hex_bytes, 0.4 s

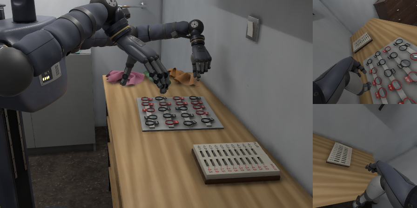R -26 312 866, 0 100 0, 96 0 -29, 96, tips 15 -12 123, 21 106 124, 4 106 125, -13 107 122, -28 104 102. L 188 470 1421, 0 100 -3, -19 3 98, 16, tips 15 -25 124, 15 -69 125, 6 -43 74, -10 -40 66, -22 -39 60. Base. Camera 627, 1 39 92, 100 -3 0

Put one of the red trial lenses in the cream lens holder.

80080080080080080000080080080080080080080080080080080080080080080084A82084A7F185181BD44800800800800800800800800800800800800800800800800800800
